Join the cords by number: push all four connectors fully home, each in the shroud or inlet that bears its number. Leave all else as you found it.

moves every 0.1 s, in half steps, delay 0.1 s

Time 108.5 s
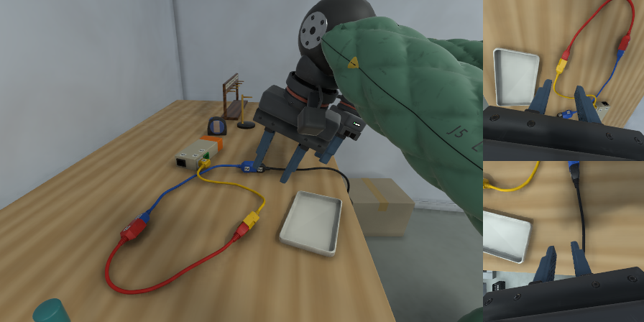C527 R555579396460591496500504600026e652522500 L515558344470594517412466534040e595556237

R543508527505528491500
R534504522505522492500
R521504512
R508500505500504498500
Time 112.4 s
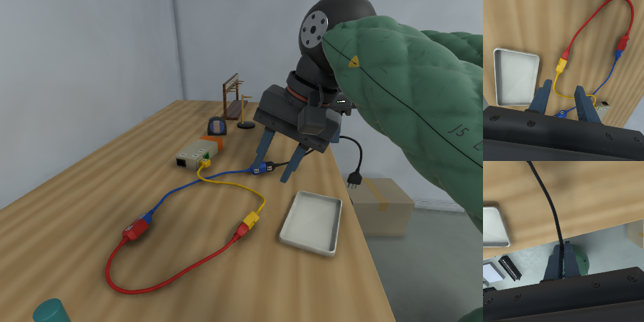C527 R563568403509600500518499598005e647516494 L515558344470594516412466534040e595555237

R486466517520474504500
R486476519523472507500
R486476519523472507500
R486476517521472508500
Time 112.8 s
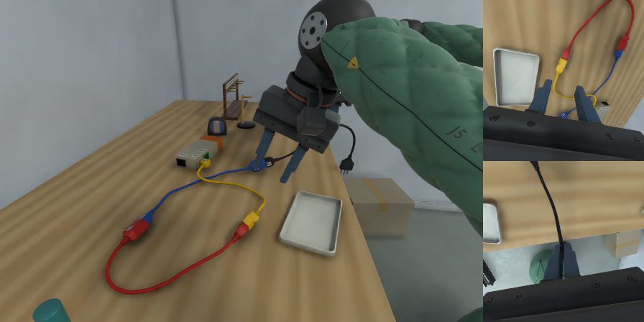C527 R559561406506599516499484599005e644509490 L515558344470594517412466534040e595556237

R486478519521472508500
R486480521521470508500e492474483
R485482523519470510500
R485488527515470514500
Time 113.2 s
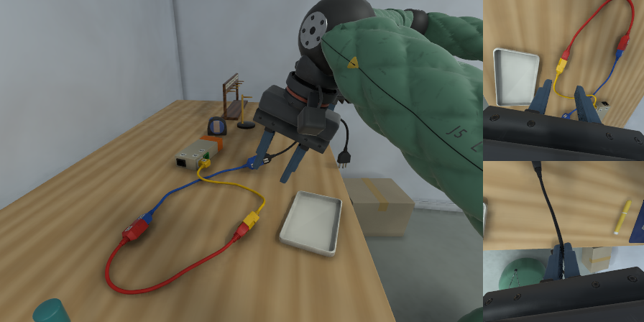C527 R555557411493594533477466591005e644500487 L515558344470594517412466534040e595555237

R484494532512470515500
R484494534512470515500
R485494530512468515500
R485494530512468515500
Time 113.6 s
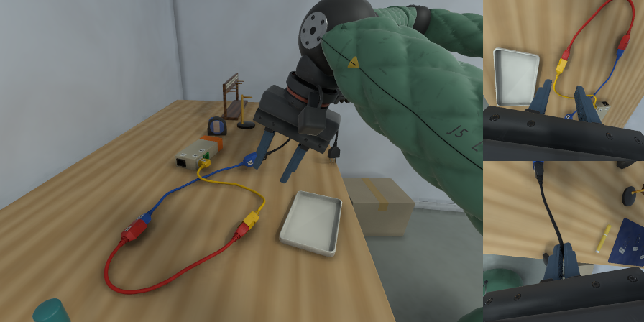C527 R551556418474589538461454580005e649499492 L515558344470594516412466534040e595556237

R485494530512470515500e518498520
R485494530512470515500
R487494529510472515500
R490494521509476513500
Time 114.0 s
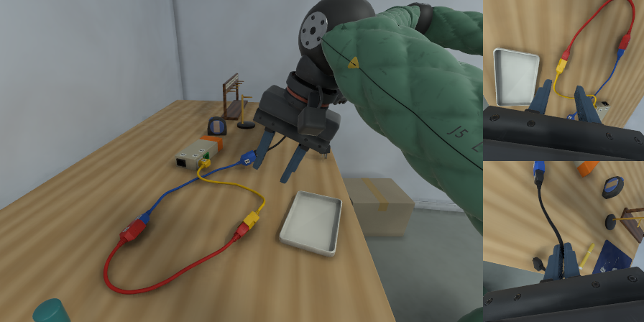C527 R548555423458582538451444567005e653497497 L515558344470594517412466534040e595556237

R492496515507484509500
hold
hold
hold
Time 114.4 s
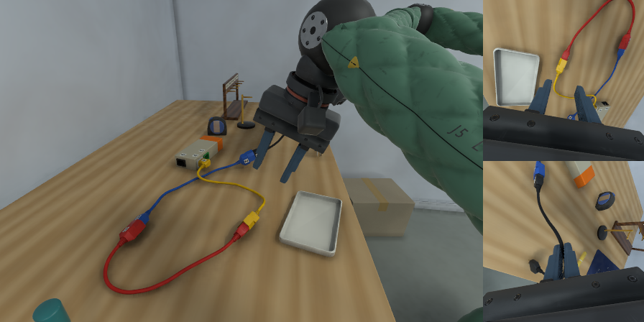C527 R546555426451579537448439560005e656498500 L515558344470594517412466534040e595556237

R504496502
hold
hold
R504496502
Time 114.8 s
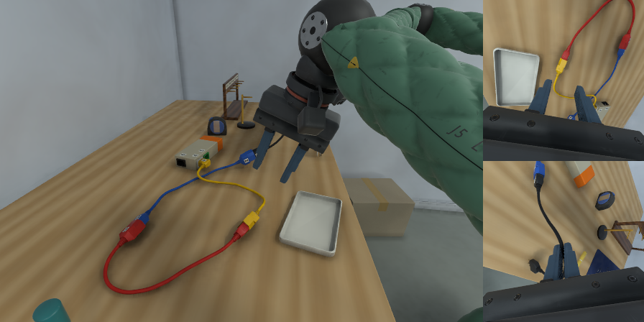C527 R546555426451579537448439560005e656498500 L515558344470594517412466534040e595556237

hold
hold
hold
R492488513500494500500
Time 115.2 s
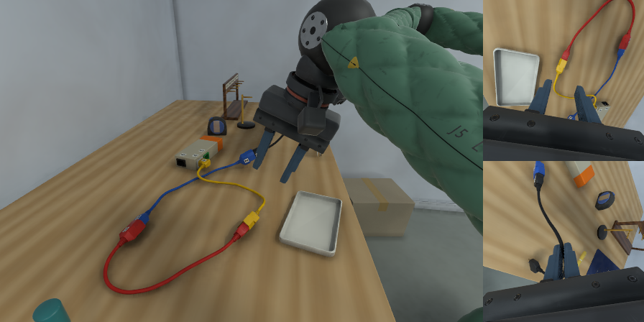C527 R546555426451579537448439560005e657498500 L515558344470594517412466534040e595556237

R483482524498488500500
R476480538498484502500
R473488541498482502500e514512518
R471500541498484504500e510518515
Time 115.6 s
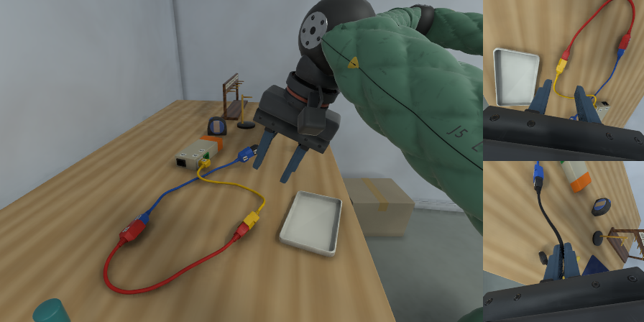C527 R541552433447579531442440554005e661498505 L515558344470594516412466534040e595556237

R474512537497488506500e507526513
R488524519497496508500
R502528498497502508500
R517532478497506508500
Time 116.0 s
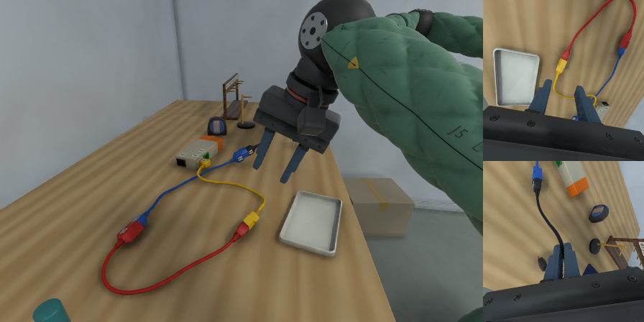C527 R537557437442577527442438553005e663502507 L515558344470594516412466534040e595556237

R524534464499510508500
R529536459501512508500
R531536453501512508500
R533536453499512508500e469522474
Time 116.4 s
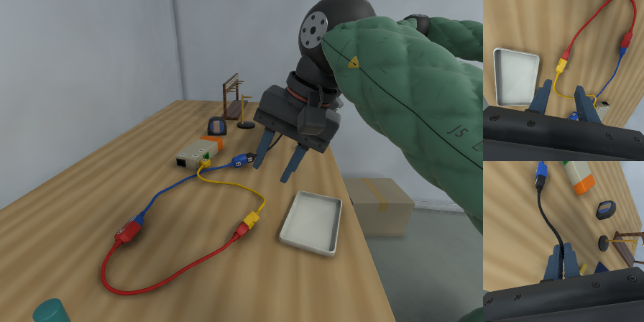C527 R542564430441574531449435557005e660505506 L515558344470594517412466534040e595556237

R531538455499512506500
R526538463499510506500
R524544468497510506500
R521548472497510506500
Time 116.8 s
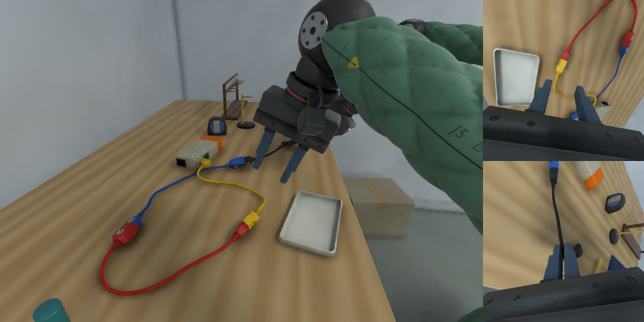C527 R548575420440571536459433562005e654511501 L515558344470594517412466534040e595556237

R519548476497508506500e476534479
R514542479498506504500
R512536483498504502500
R509528489498504500500
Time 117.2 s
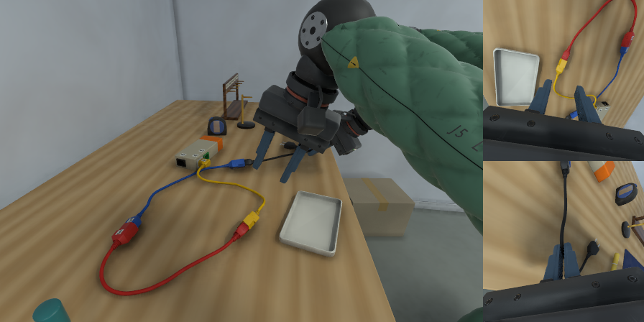C527 R551585415440570538464433565005e650516498 L515558344470594517412466534040e595556237

R507520493500502500515
R504508496
hold
hold
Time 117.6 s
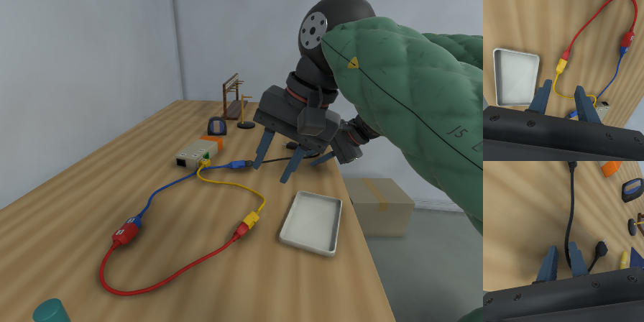C527 R552588414440570539464433565020e649518497 L515558344470594516412466534040e595556237

R506494499500500500540
R517478492
R534460480498500500500e497484494
R543436479e504468500
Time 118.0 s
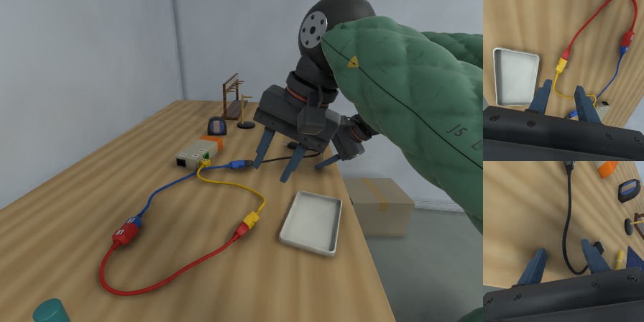C527 R555584412440570539465433565060e650516497 L515558344470594516412466534040e595556237

R537406490
R537394496
R534394500e515456508
R528414501e512460503
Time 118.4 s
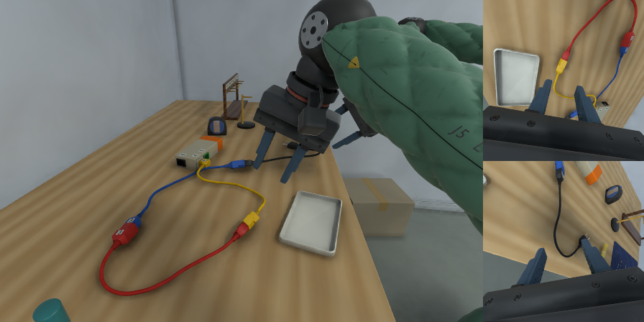C527 R562565410440570539465433566060e653508499 L515558344470594517412466534040e595556237

R522430498e506466497
R512460499e500488496
R506486501
hold
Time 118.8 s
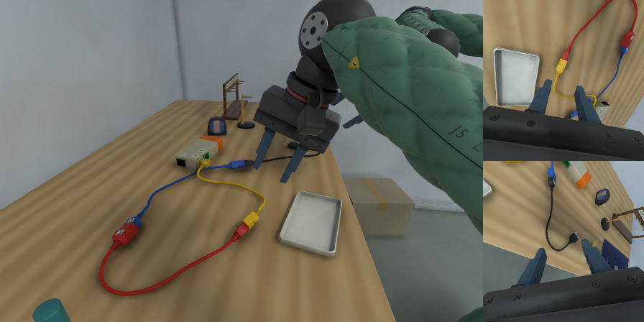C527 R565554410440570539465433566060e656500500 L515558344470594517412466534040e595556237

hold
hold
hold
hold
R502498498
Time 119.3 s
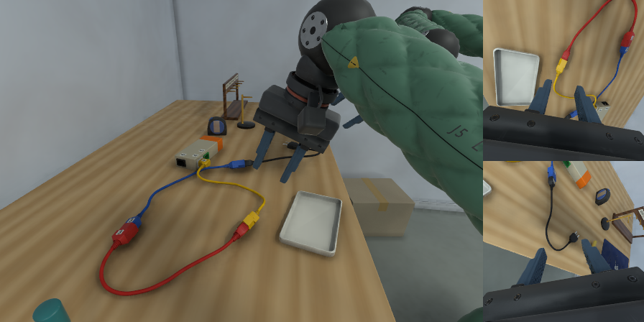C527 R565554410440570539465433566060e656500500 L515558344470594517412466534040e595556237

hold
hold
hold
hold
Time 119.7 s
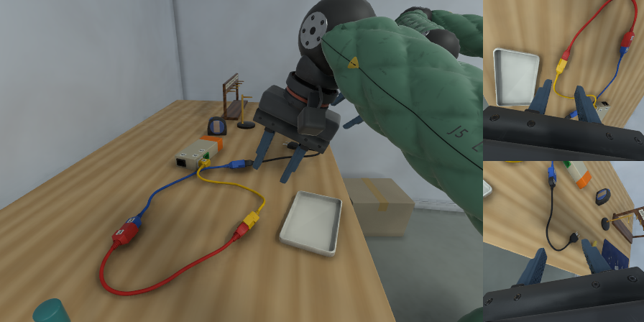C527 R565554410440570539465433566060e655500500 L515558344470594517412466534040e595556237

hold
hold
hold
hold
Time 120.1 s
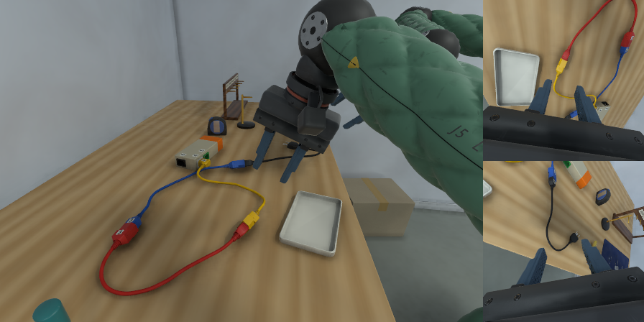C527 R565554410440570539465433566060e655500500 L515558344470594517412466534040e595556237

hold
hold
hold
hold
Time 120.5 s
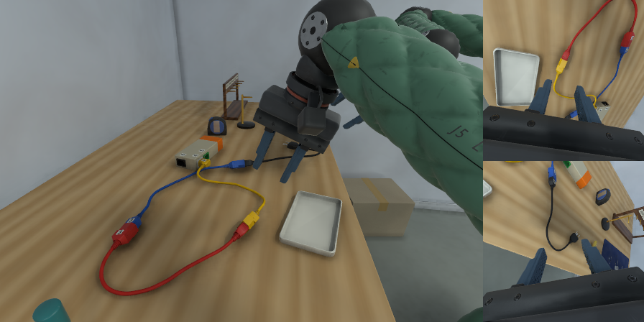C527 R565554410440570539465433566060e655500500 L515558344470594517412466534040e595556237

done
